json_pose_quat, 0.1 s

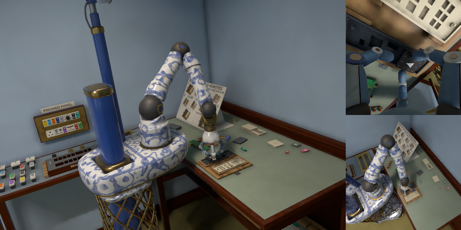R 308 -102 35, 1 0 -100, -99 12 -1, 41, tips 0 -28 132, 25 12 132, -26 12 133. Base. Camera -507 -1152 760, 48 81 -34, 83 -54 -13
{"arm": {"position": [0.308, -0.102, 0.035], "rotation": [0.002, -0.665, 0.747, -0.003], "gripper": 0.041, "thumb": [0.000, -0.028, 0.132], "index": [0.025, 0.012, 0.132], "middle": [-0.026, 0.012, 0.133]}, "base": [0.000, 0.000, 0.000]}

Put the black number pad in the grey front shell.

{"arm": {"position": [0.309, -0.102, 0.033], "gripper": 0.026, "index": [0.020, 0.011, 0.130], "middle": [-0.019, 0.011, 0.130]}}
